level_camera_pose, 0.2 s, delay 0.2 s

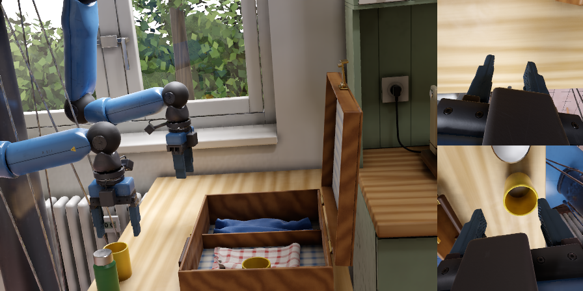R -285 537 1196, 0 100 0, -99 0 11, 76. L -148 520 1530, 0 100 0, -35 0 -94, 44. Base. Camera 659, -3 28 96, 100 10 0
R429634549500600500401500511076 L463630632500600500465500406044 B500500500

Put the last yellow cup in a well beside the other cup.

R424647550500600500401500511076
